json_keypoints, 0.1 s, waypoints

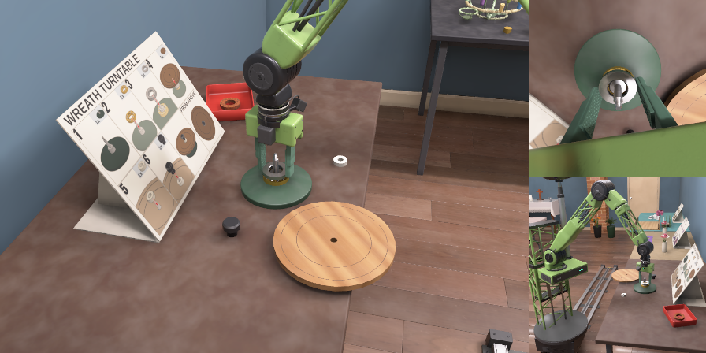R 793 230 46, -1 -1 -100, -94 -33 1, 57. Base. Camera 130 844 702, 60 -53 -60, -68 -74 -3
{"arm": {"points": [794.1, 230.1, 166.0, 829.8, 242.1, 45.7, 757.0, 216.9, 46.2]}, "base": [0.0, 0.0, 0.000]}

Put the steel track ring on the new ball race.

{"arm": {"points": [794.2, 230.0, 161.0, 825.2, 240.2, 40.7, 761.6, 218.8, 41.2]}, "base": [-0.1, 0.2, 0.000]}
